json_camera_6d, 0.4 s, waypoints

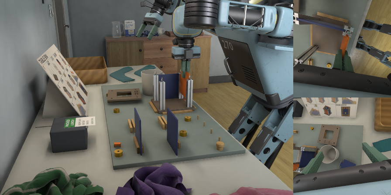R -13 -314 1416, -48 88 2, -47 -27 84, 110. L 165 -97 1191, 2 95 33, 98 -8 18, 3. Base. Camera 449, -2 -95 -32
{"right": {"position": [-0.013, -0.314, 1.416], "rotation": [-0.742, -0.390, -0.545, -0.472, -0.273, 0.838], "gripper": 0.110}, "left": {"position": [0.165, -0.097, 1.191], "rotation": [-0.193, -0.317, 0.928, 0.981, -0.078, 0.178], "gripper": 0.003}, "base": [0.000, 0.000, 0.000]}

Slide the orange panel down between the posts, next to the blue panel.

{"right": {"position": [-0.013, -0.314, 1.416], "rotation": [-0.742, -0.390, -0.546, -0.472, -0.275, 0.838], "gripper": 0.110}, "left": {"position": [0.166, -0.074, 1.199], "rotation": [-0.203, -0.313, 0.928, 0.979, -0.085, 0.186], "gripper": 0.000}, "base": [0.000, 0.000, 0.000]}
